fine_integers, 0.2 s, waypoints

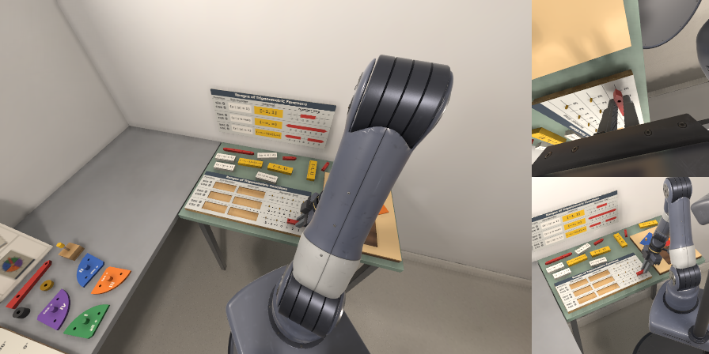R 287 -143 52, 26 31 -91, -76 65 0, 13. Base. Camera 10 120 719, 59 -28 -76, -42 -91 0
28707,-14258,5168,-11578,24942,2487,1315,0,0,0

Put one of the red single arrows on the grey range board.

28887,-14345,5171,-11576,24845,2485,0,-27,-35,0
